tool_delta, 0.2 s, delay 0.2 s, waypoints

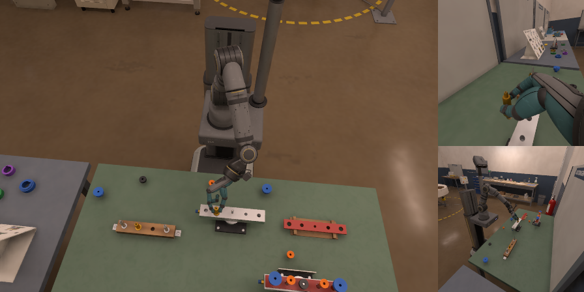R 6 932 350, 3 63 -77, -100 0 -4, 3, tips 13 29 104, 13 52 105, 6 37 55. Base. Camera 1109, 1 84 55, 100 -1 0

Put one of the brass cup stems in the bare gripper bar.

R489380501509500492497t501506498i501494498 B500501500
